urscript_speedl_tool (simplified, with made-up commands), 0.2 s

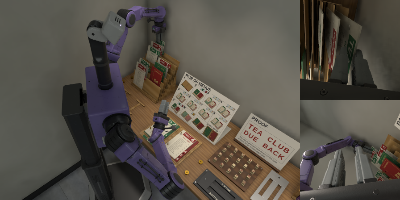R 89 896 851, 25 -52 81, 58 76 31, 22. L 69 830 1436, 4 100 4, 74 -6 66, 13. Base. Camera 1177, 0 72 70, 100 0 0

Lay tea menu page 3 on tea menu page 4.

right: speedl(in_tool([0.000, 0.000, 0.000, 0.00, 0.00, 0.00]), a=5)
right: rq_move(196)
left: speedl(in_tool([0.001, 0.002, 0.001, 0.00, 0.00, 0.00]), a=5)
left: rq_move(255)
set_base([0.000, 0.000, 0.00])
